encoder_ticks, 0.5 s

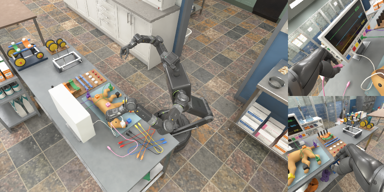R joints 146 80 -100 112 -83 65 -110, 502 -303 252, 23 63 -75, 94 -34 0, 9, tips 14 30 124, 15 64 126, 6 43 74, -10 40 66, -21 39 60. L joints 112 54 -63 81 62 -77 27, 659 381 257, 30 5 -95, -95 -8 -30, 0, tips 15 -36 124, 16 -58 125, 7 -45 63, -10 -42 56, -22 -42 51. Torso joints 150. Base. Camera 583 1178 1446, -13 -63 -76, -99 15 5
3704,2960,909,3325,1108,2784,801,9,14,30,124,15,64,126,6,43,74,-10,40,66,-21,39,60,3319,2667,1332,2974,2757,1167,2356,0,15,-36,124,16,-58,125,7,-45,63,-10,-42,56,-22,-42,51,150,0,0,2048

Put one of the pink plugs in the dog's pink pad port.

3703,2961,908,3325,1108,2783,801,9,15,30,124,14,64,125,6,44,74,-10,40,65,-21,39,59,3336,2562,1274,3050,2679,1117,2289,0,18,-59,114,21,-35,114,7,-45,63,-11,-43,56,-21,-42,50,151,0,0,2048
